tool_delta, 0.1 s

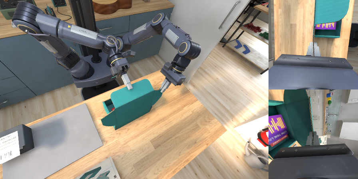R 25 461 328, 46 38 -80, 20 -92 -33, 2. L 199 512 363, -28 91 -29, -49 12 86, 2. Base. Camera 714, 8 82 57, 99 -10 0

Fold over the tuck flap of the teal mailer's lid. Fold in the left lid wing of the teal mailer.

R499512502524499501498 L500501501499500501498 B500500500
